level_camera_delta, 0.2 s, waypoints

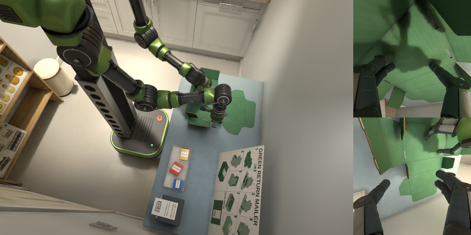R 214 1047 485, 10 93 34, 20 -36 91, 96, tips 0 -56 146, 12 57 147, -12 56 147. L 185 1183 662, 12 97 -24, 83 4 55, 72, tips 0 45 146, 12 -44 147, -12 -44 146. Base. Camera 2105, 1 91 41, 100 -1 0

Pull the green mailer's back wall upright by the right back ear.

R530500490494500503504t500497499i500502499m500501500 L499513500500500500484t500496501i500511501m500500500 B500500500
